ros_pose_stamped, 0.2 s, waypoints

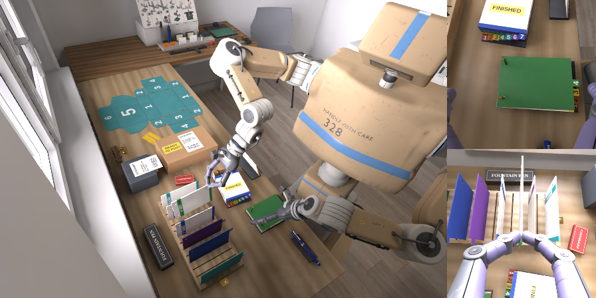R 481 -263 179, 56 -14 -82, -25 -97 -1, 0, tips 0 -7 145, 0 6 146. L 348 -75 89, -10 -57 -82, -99 17 1, 126, tips 0 91 135, 0 -91 136. Base. Camera 861 111 914, -52 -45 -72, -70 71 7
right_pose: {position: {x: 0.4810, y: -0.2633, z: 0.1788}, orientation: {x: 0.945, y: -0.122, z: 0.302, w: 0.035}}
right_gripper: {position: 0.0000}
right_thumb: {thumb_x: 0.0000, thumb_y: -0.0073, thumb_z: 0.1451}
right_index: {index_x: 0.0000, index_y: 0.0060, index_z: 0.1457}
left_pose: {position: {x: 0.3477, y: -0.0752, z: 0.0893}, orientation: {x: 0.615, y: -0.728, z: 0.193, w: 0.233}}
left_gripper: {position: 0.1261}
left_thumb: {thumb_x: 0.0000, thumb_y: 0.0906, thumb_z: 0.1353}
left_index: {index_x: 0.0000, index_y: -0.0906, index_z: 0.1358}
base: {forward: 0.0000, left: 0.0000, turn_left: 0.000}

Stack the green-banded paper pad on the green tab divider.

right_pose: {position: {x: 0.4726, y: -0.2437, z: 0.2263}, orientation: {x: 0.949, y: -0.115, z: 0.295, w: -0.001}}
right_thumb: {thumb_x: 0.0000, thumb_y: 0.0117, thumb_z: 0.1350}
right_index: {index_x: 0.0000, index_y: -0.0220, index_z: 0.1287}
left_pose: {position: {x: 0.3858, y: -0.0669, z: 0.1196}, orientation: {x: 0.637, y: -0.659, z: 0.262, w: 0.302}}
left_thumb: {thumb_x: 0.0000, thumb_y: 0.0905, thumb_z: 0.1354}
left_index: {index_x: 0.0000, index_y: -0.0902, index_z: 0.1360}
